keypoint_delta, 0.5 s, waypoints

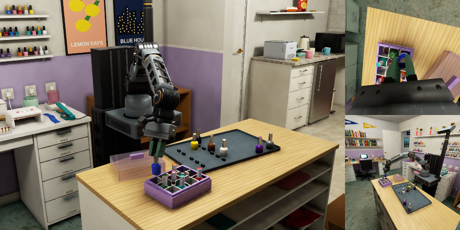R -57 468 1067, -19 91 -38, -89 1 45, 15. Base. Camera 622, 0 30 95, 100 0 0

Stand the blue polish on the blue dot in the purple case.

R501511500487501507513500494 B500500500
